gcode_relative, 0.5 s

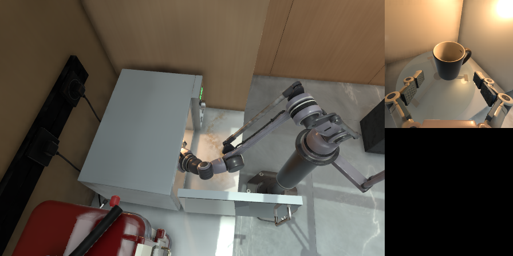R 530 -342 121, 27 -84 -48, -95 -30 0, 106. Camera 618 83 1025, -23 -43 -87, -82 58 -6

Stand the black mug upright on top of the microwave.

G91 G1 X7.7 Y-25.0 Z-9.0 A0.0 B0.0 C-0.6 S102.7
